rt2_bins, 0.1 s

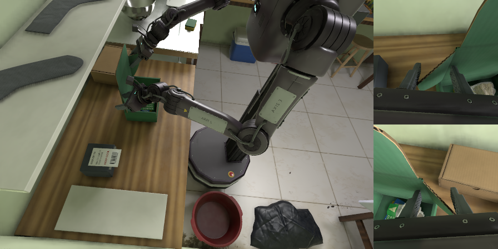R 613 -130 177, 67 18 -72, 26 -97 0, 55. L 613 125 173, 78 -20 -60, -24 -97 0, 55. Base. Camera 395 626 824, -8 -53 -85, -100 -1 10

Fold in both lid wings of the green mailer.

0 126 129 128 128 128 115 128 126 127 128 128 128 141 128 128 128 128
